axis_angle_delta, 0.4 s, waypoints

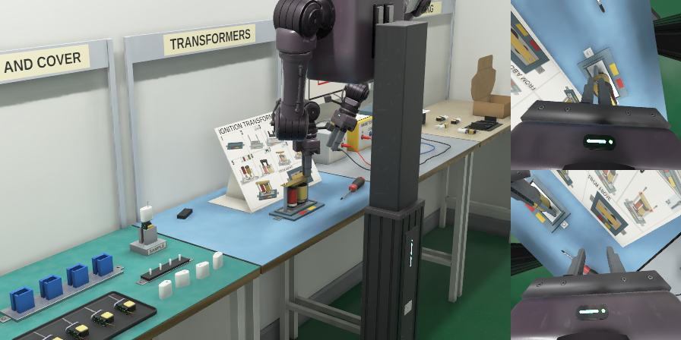R 286 -312 162, 27 33 -91, 77 -63 0, 40. L 265 -119 116, 0 0 -100, -84 54 0, 7. Base. Camera -913 1665 774, 59 -75 -29, -79 -61 -1

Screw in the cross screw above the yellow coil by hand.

right position: 0.0 0.0 0.0; rotation: -0.80 -0.31 -0.51 0.1
left position: 0.1 0.1 -0.1; rotation: 0.00 0.00 -1.00 49.4; gripper: 0.0
base: 0.0 0.0 0.0
